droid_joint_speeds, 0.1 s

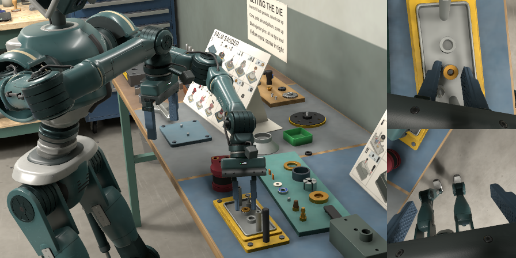R joints 106 41 -88 113 -74 97 -107, 392 -139 263, 0 0 -100, 0 -100 0, 110. L joints 76 5 -93 58 -93 54 -16, 572 -77 37, 17 -40 -90, -93 -38 0, 30. Torso joints 443. Base. Camera 1041 -1367 832, -39 84 -39, 92 40 -6

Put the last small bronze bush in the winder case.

[0.00, 0.00, 0.00, 0.01, 0.00, 0.00, 0.01, 0.00, 0.20, 0.12, 0.04, 0.25, 0.01, 0.14, 0.24, 0.73, 0.000, 0.000, 0.000, 0.00]
